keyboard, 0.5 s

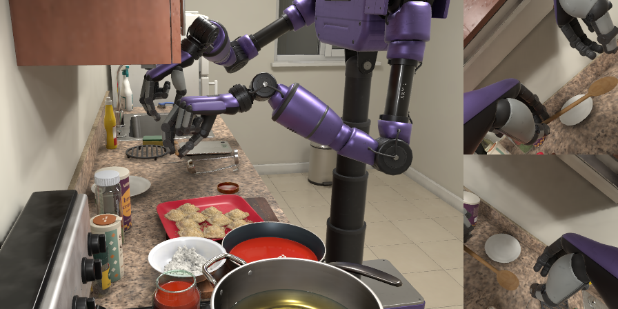R -244 407 1702, 0 100 -4, -98 -1 -18, 33, tips 26 52 217, 41 111 219, 11 112 219, -17 70 116, -37 69 104. L -169 457 1435, -45 88 -17, 87 47 14, 6, tips 26 -66 218, 42 -98 220, 10 -99 219, -17 -75 97, -39 -74 89. Camera 631, 0 31 95, 100 -1 0

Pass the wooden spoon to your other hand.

R> d3 f15 s29 i2 e1 j1 L> a36 f23 w87 i5 e1 j4 x6
